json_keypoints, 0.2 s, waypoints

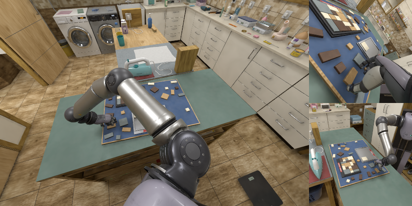R 477 -168 48, -1 0 -100, -61 -79 0, 40, tips 12 3 105, 13 75 106, 5 36 62, -8 34 56. Base. Head -57 52. Camera 93 -64 633, 34 -51 -79, -84 -55 0
{"arm": {"points": [477.5, -168.2, 167.9, 495.0, -143.9, 47.9, 458.4, -191.5, 47.9], "thumb": [12.4, 3.3, 104.6], "index": [12.8, 75.4, 105.5], "middle": [5.3, 36.4, 62.3], "ring": [-8.4, 33.9, 55.8]}, "base": [0.0, 0.0, 0.000], "head": [-0.990, 0.910]}

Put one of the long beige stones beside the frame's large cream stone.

{"arm": {"points": [477.3, -167.6, 152.2, 495.5, -144.2, 32.1, 458.4, -191.6, 32.3], "thumb": [12.4, 3.1, 104.6], "index": [12.0, 75.2, 105.5], "middle": [5.3, 36.3, 62.1], "ring": [-8.4, 33.8, 55.4]}, "base": [0.1, 0.0, 0.000]}
